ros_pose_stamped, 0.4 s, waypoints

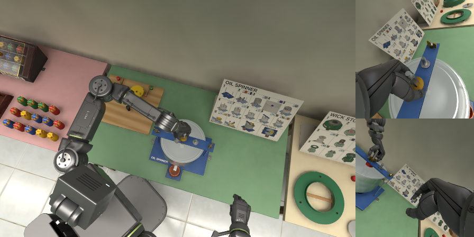R 422 -332 1148, 29 17 -94, 81 47 34, 15, tips 12 20 104, 13 59 106, 5 37 62, -8 34 55, -18 33 50. L 487 4 1036, -24 -21 -95, -96 19 20, 15, tips 14 -19 104, 13 -55 104, 5 -38 53, -9 -36 47, -18 -35 43. Base. Camera 241 -163 2055, 27 24 -93, 72 -69 3
right_pose: {position: {x: 0.4218, y: -0.3318, z: 1.1483}, orientation: {x: 0.493, y: 0.853, z: 0.151, w: 0.085}}
right_gripper: {position: 0.0149}
right_thumb: {thumb_x: 0.0121, thumb_y: 0.0200, thumb_z: 0.1044}
right_index: {index_x: 0.0127, index_y: 0.0586, index_z: 0.1055}
right_middle: {middle_x: 0.0053, middle_y: 0.0365, middle_z: 0.0622}
right_ring: {ring_x: -0.0082, ring_y: 0.0342, ring_z: 0.0550}
right_little: {little_x: -0.0183, little_y: 0.0333, little_z: 0.0499}
left_pose: {position: {x: 0.4875, y: 0.0044, z: 1.0363}, orientation: {x: 0.638, y: -0.753, z: 0.003, w: 0.164}}
left_gripper: {position: 0.0151}
left_thumb: {thumb_x: 0.0138, thumb_y: -0.0189, thumb_z: 0.1044}
left_index: {index_x: 0.0127, index_y: -0.0554, index_z: 0.1042}
left_middle: {middle_x: 0.0054, middle_y: -0.0379, middle_z: 0.0527}
left_ring: {ring_x: -0.0085, ring_y: -0.0358, ring_z: 0.0472}
left_little: {little_x: -0.0182, little_y: -0.0351, little_z: 0.0431}
base: {forward: 0.0000, left: 0.0000, turn_left: 0.000}

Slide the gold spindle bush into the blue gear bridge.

right_pose: {position: {x: 0.4228, y: -0.3314, z: 1.1481}, orientation: {x: 0.493, y: 0.853, z: 0.150, w: 0.085}}
right_thumb: {thumb_x: 0.0122, thumb_y: 0.0201, thumb_z: 0.1045}
right_index: {index_x: 0.0134, index_y: 0.0587, index_z: 0.1055}
right_middle: {middle_x: 0.0052, middle_y: 0.0366, middle_z: 0.0617}
right_ring: {ring_x: -0.0082, ring_y: 0.0342, ring_z: 0.0551}
right_little: {little_x: -0.0180, little_y: 0.0333, little_z: 0.0493}
left_pose: {position: {x: 0.4867, y: 0.0049, z: 1.0369}, orientation: {x: 0.639, y: -0.752, z: -0.001, w: 0.164}}
left_gripper: {position: 0.0003}
left_thumb: {thumb_x: 0.0141, thumb_y: -0.0348, thumb_z: 0.1000}
left_index: {index_x: 0.0142, index_y: -0.0459, index_z: 0.1022}
left_middle: {middle_x: 0.0054, middle_y: -0.0379, middle_z: 0.0526}
left_ring: {ring_x: -0.0088, ring_y: -0.0353, ring_z: 0.0468}
left_little: {little_x: -0.0178, little_y: -0.0346, little_z: 0.0430}
base: {forward: 0.0001, left: 0.0000, turn_left: 0.000}
